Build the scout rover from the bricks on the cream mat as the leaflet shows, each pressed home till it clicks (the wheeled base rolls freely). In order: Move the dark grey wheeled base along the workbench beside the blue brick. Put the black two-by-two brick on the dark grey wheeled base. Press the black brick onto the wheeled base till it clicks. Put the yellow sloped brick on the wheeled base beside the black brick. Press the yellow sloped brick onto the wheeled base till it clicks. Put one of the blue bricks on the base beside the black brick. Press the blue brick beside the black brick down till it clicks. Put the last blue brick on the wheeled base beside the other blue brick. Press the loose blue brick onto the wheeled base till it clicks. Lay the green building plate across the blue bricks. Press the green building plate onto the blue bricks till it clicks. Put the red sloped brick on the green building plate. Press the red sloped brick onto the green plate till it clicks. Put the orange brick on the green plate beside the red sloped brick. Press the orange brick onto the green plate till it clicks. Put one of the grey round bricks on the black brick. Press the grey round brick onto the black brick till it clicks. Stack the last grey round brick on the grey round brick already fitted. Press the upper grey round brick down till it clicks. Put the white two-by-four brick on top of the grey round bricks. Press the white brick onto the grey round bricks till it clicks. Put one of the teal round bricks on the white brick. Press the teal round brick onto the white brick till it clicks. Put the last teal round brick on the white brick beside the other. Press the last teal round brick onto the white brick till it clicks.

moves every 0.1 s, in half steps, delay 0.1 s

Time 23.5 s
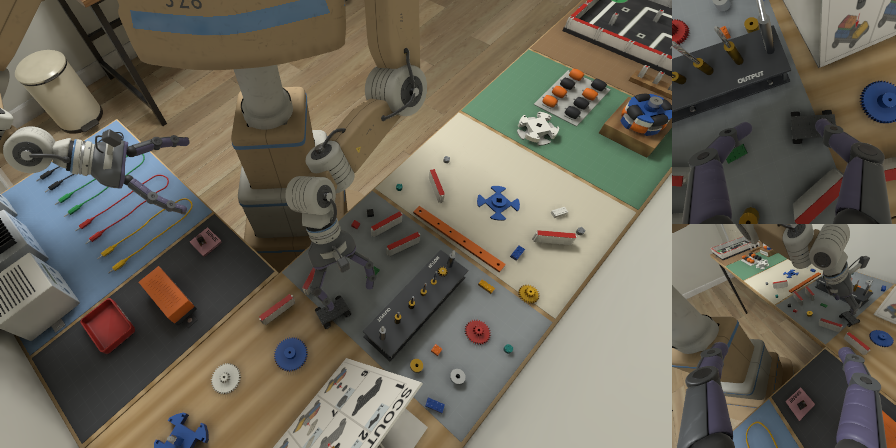C560 R415659375582555515508516402126t500426646i500574647e326622407 L492706330523587456411500454075t500545647i500454647e520645409

L497474501
L482474491496498500500
L469480485494496498500
L474496488
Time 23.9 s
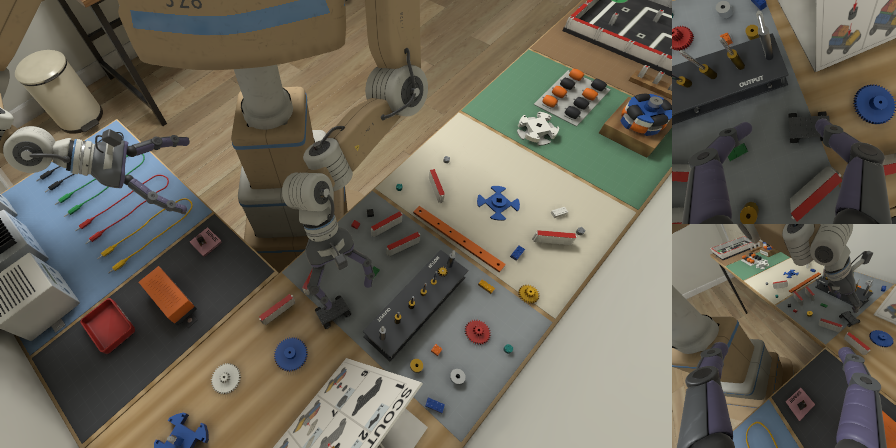C560 R415659375582555515508516402126t500426646i500574647e326622407 L488702328524585454412500453075t500545647i500454647e517644406

L484510495498500499500
L496508500498500499500
L501500503
hold
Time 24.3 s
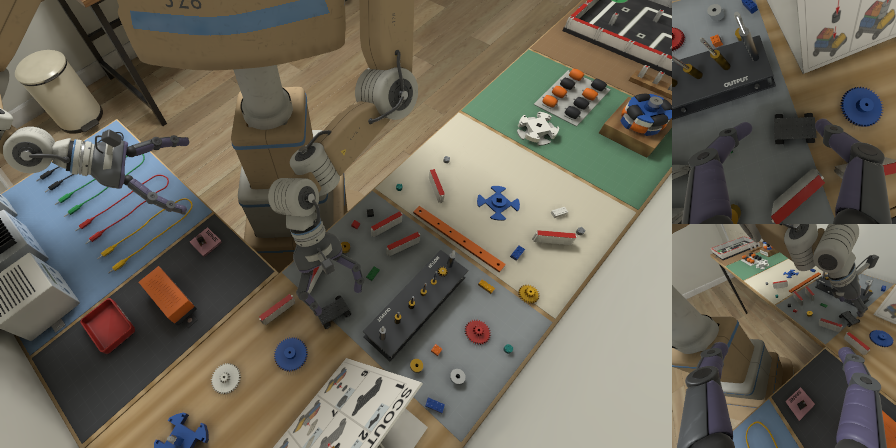C560 R415659375582555515508516402126t500426646i500574647e326622407 L486703327525585453412500453075t500545647i500454647e515643405

hold
L495502497
L487506494
L485514493
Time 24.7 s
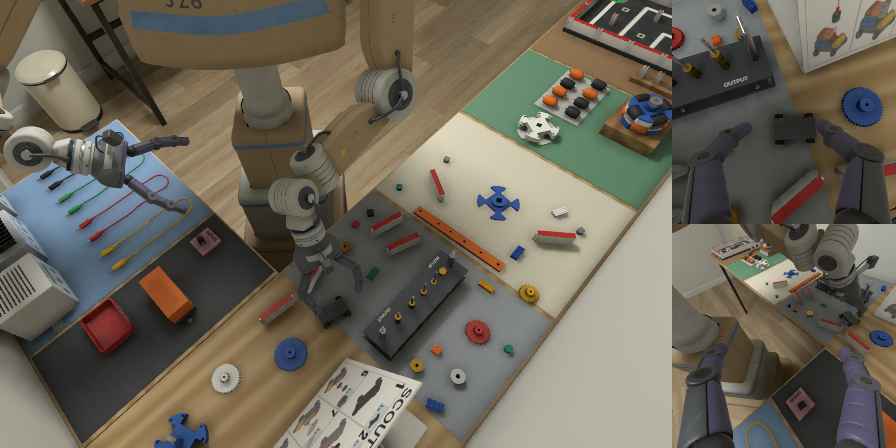C560 R415659375582555515508516402126t500426646i500574647e326622407 L485704326525585454412500452075t500545647i500454647e513643405

L486522496
L494528498e465498504
L501530503
L502526504
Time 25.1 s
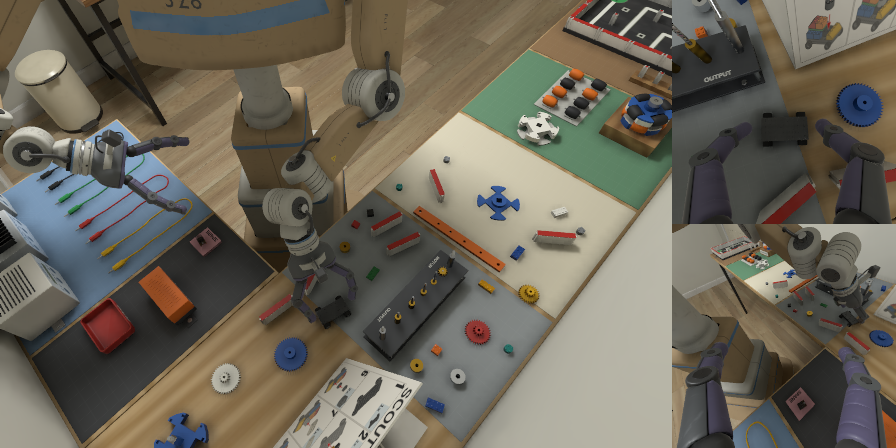C560 R415659375582555515508516402126t500426646i500574647e326622407 L483710325525585454412500452075t500546647i500454647e506642405

L501518503
L501508503
L502500504
hold
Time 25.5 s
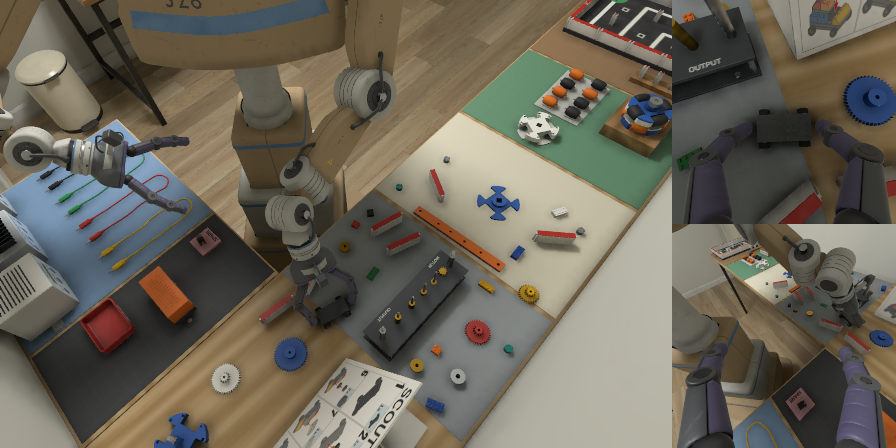C560 R415659375582555515508516402126t500426646i500574647e326622407 L483714325525585453412500453075t500546647i500454647e505642405

hold
hold
hold
L503496499
hold
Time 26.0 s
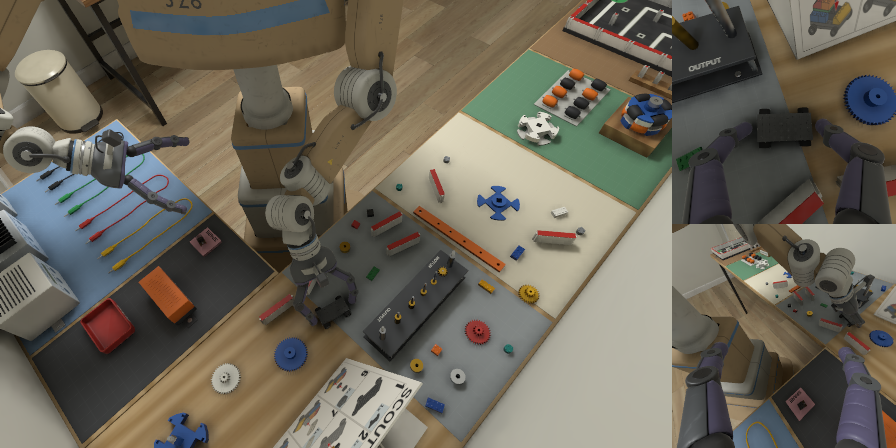C560 R415659375582555515508516402126t500426646i500574647e326622407 L483714325525585453412500453075t500545647i500454647e505642405

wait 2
Lt500496496i500505496
hold
Lt500495494i500506494
Lt500496493i500504493
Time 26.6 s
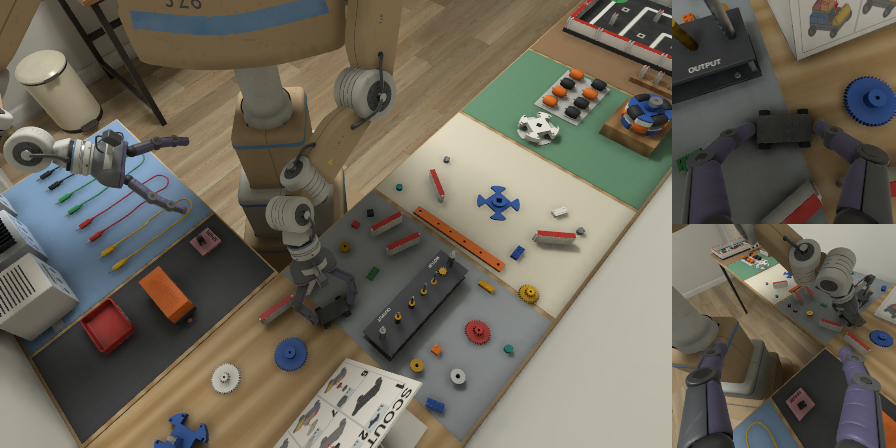C560 R415659375582555515508516402126t500426646i500574647e326622407 L483714325525585453412500453065t500541642i500460643e505642405

Lt500496493i500504493
Lt500497495i500504493
Lt500498497i500504493
Li500505495
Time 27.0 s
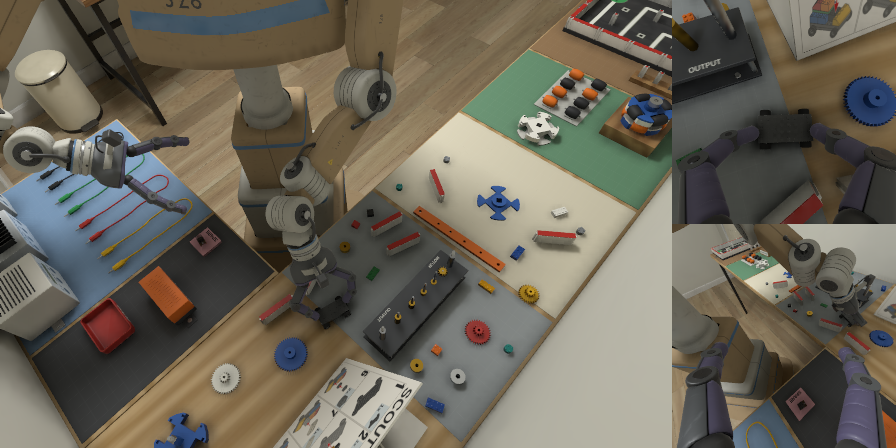C560 R415659375582555515508516402126t500426646i500574647e326622407 L483714325525585453412500453053t500536635i500467633e505642405

Lt500499498i500505497
Lt500497497i500505499
Lt500496496i500505500
Lt500501502i500505500
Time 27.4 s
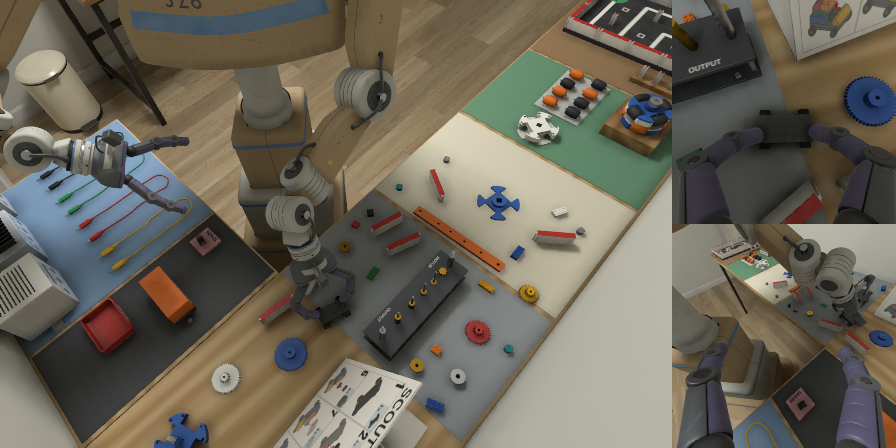C560 R415659375582555515508516402126t500426646i500574647e326622407 L483714325525585453412500453045t500533632i500472631e505642405

Lt500503504i500505500
Li500505500
Li500505500
Li500505500
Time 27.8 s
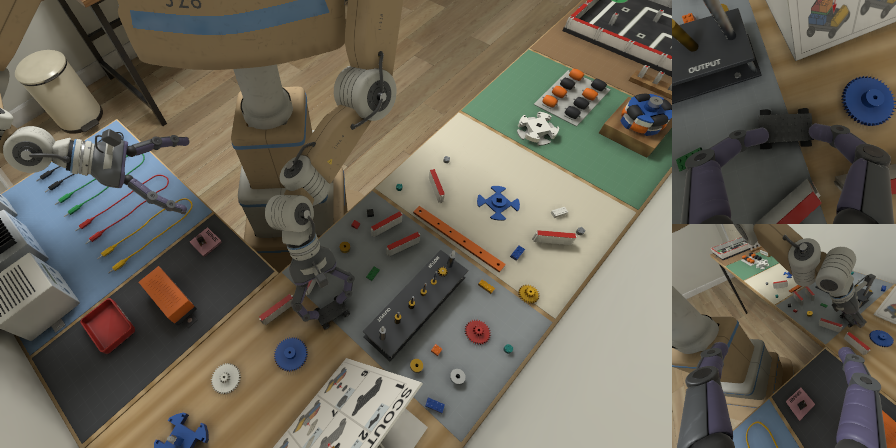C560 R415659375582555515508516402126t500426646i500574647e326622407 L482713325525585453412500453041t500536635i500478631e505642405

Li500505500
Li500505500
Li500505500
Li500505500
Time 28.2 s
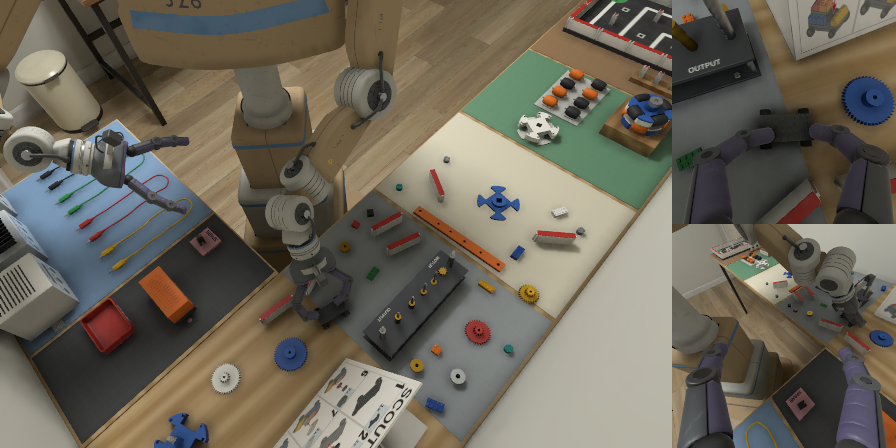C560 R415659375582555515508516402126t500426646i500574647e326622407 L482713325525585453412499453036t500536635i500483631e505642405

Li500505500
Li500505500
Li500505500
Li500505500
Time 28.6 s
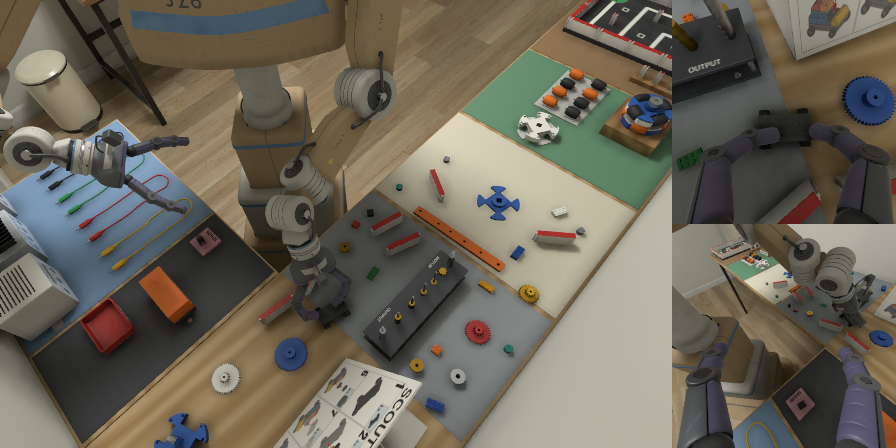C560 R415659375582555516508516402126t500426646i500574647e326622407 L483714325525585453412500453030t500536636i500490631e505642405

Li500505500
Li500505500
L502496504t500496496i500502499
Lt500492494i500504497
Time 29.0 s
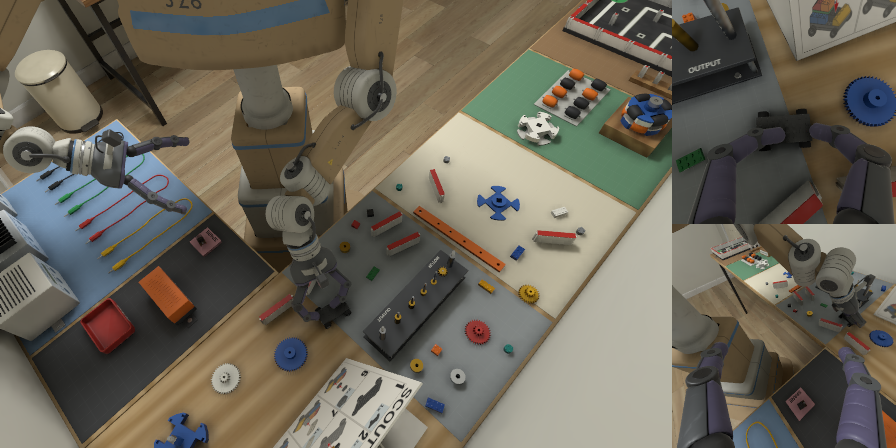C560 R415659375582555515508516402126t500426646i500574647e326622407 L483714325525585453412500453024t500535635i500494630e505642405

Lt500494495i500502500
Li500501501
hold
hold
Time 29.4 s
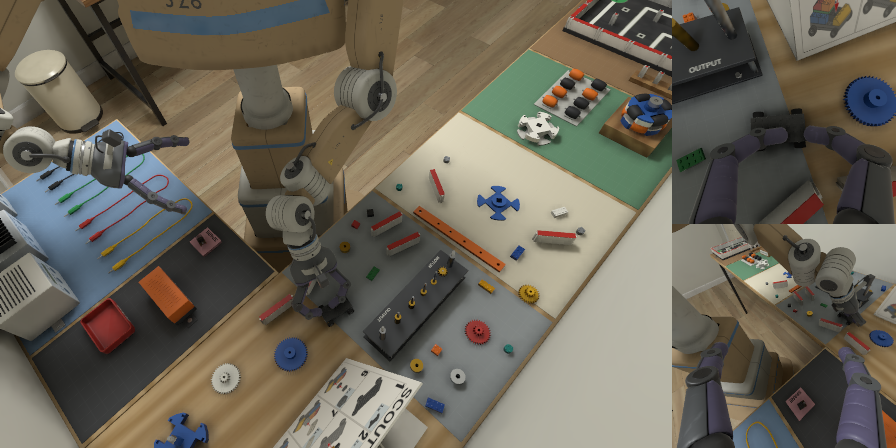C560 R415659375582555515508516402126t500426646i500574647e326622407 L483714325525585453412500453018t500530630i500496630e505642405

hold
Lt500502501
Lt500503502i500503498
Lt500501500i500500501
Lt500499499i500500501
Li500499501
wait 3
Lt500504503i500501499
Lt500501502i500504497
Lt500498501i500507495
Lt500495499i500507495
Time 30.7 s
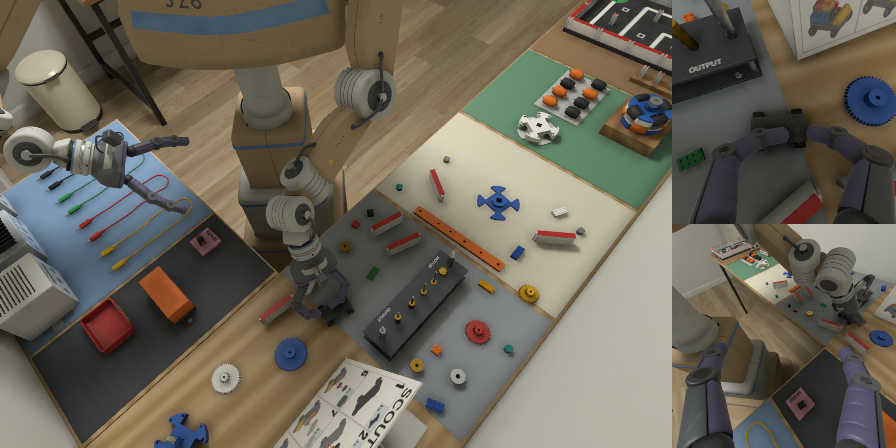C560 R415659375582555515508516402126t500426646i500574647e326622407 L483714325525585453412500453015t500531632i500500628e505642405

Li500505497
Lt500501499i500494504
Lt500502499
hold
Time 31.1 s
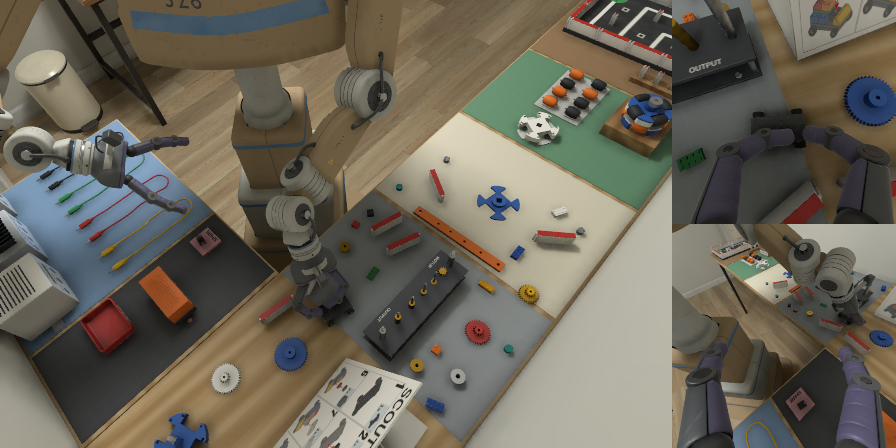C560 R415659375582555515508516402126t500426646i500574647e326622407 L483714325525585453412500453014t500529631i500499629e505642405

hold
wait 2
Lt500504503i500501499
Lt500505506i500494505
Lt500510512i500478511
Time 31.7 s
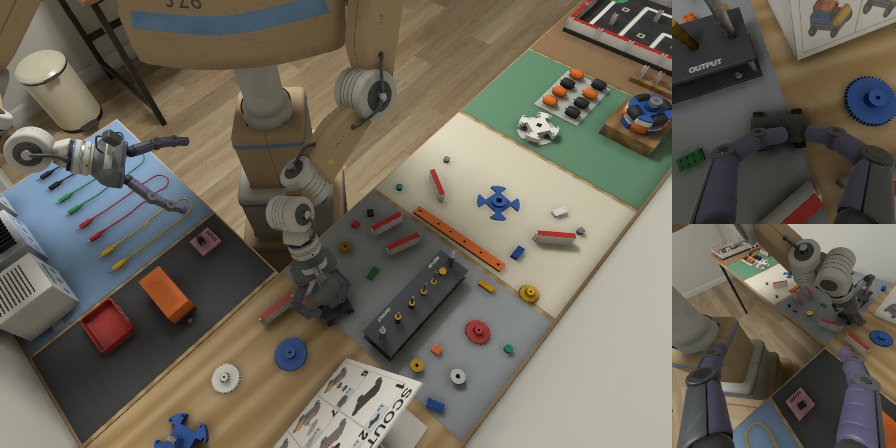C560 R415659375582555515508516402126t500426646i500574647e326622407 L483714325525585453412500453021t500533633i500496631e505642405

Lt500511512i500462515
Lt500510509i500464512
Li500465509
Li500467506
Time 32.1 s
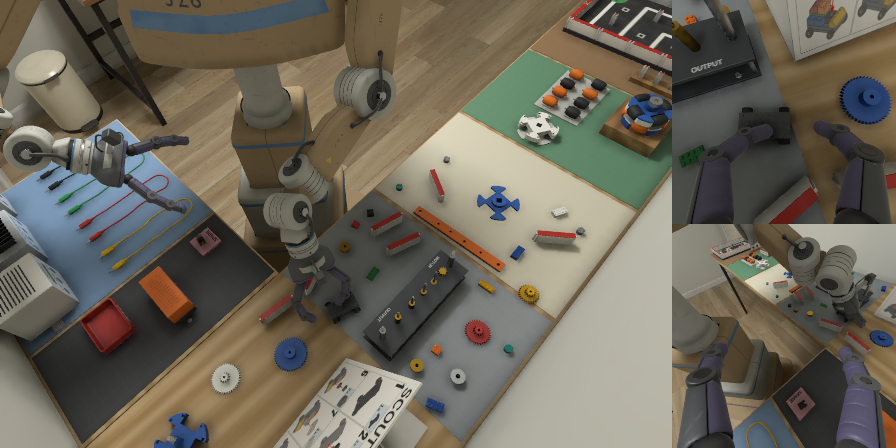C560 R415658375582555515508515402126t500426646i500574647e326622407 L482711325525585453412500452063t500545646i500466642e505642405

Li500471504
Li500480503
Li500495503
Li500509504
